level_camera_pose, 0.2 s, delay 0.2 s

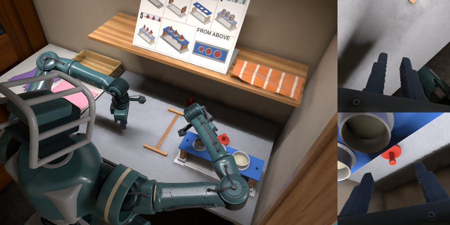R 192 863 698, 41 85 33, -61 -1 79, 60. L -170 877 738, 0 100 0, -2 0 -100, 20. Base. Camera 1012, 2 73 68, 100 -3 0
R548716424541585533439499579060 L458719434500600500498500400020 B500500500

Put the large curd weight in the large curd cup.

R565728435529594516454499589055
